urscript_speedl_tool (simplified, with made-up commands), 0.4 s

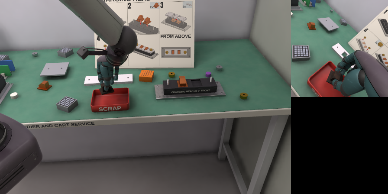R -154 490 746, -13 99 -2, -39 -4 92, 17, tips 15 31 124, 21 63 125, 4 63 126, -13 57 122, -27 59 109. Base. Camera 572, -2 59 81, 100 4 0

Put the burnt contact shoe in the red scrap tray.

speedl(in_tool([-0.002, -0.003, 0.035, 0.00, 0.00, 0.00]), a=5)
rq_move(249)
set_thumb([0.000, 0.000, 0.000])
set_index([0.000, 0.000, 0.000])
set_middle([0.000, 0.000, 0.000])
set_ring([0.000, 0.000, 0.000])
set_little([0.000, 0.000, 0.000])
set_base([0.000, 0.000, 0.000])
